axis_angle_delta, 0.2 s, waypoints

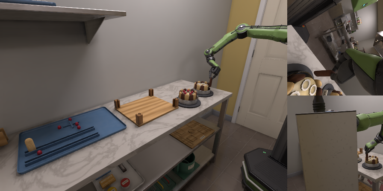R 419 -481 979, 54 17 -83, -24 97 5, 0, tips 15 35 124, 17 56 126, 7 45 63, -10 43 55. Base. Camera 1361 381 1323, -34 -86 -39, -93 38 -3

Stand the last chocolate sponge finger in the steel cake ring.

position: 0.1 0.0 -2.3; rotation: 0.96 -0.04 -0.28 0.3; thumb: 0.2 1.1 -0.3; index: 0.1 -1.0 -0.4; middle: 0.0 0.0 0.0; ring: 0.0 -0.1 0.1
base: 0.0 0.0 0.0
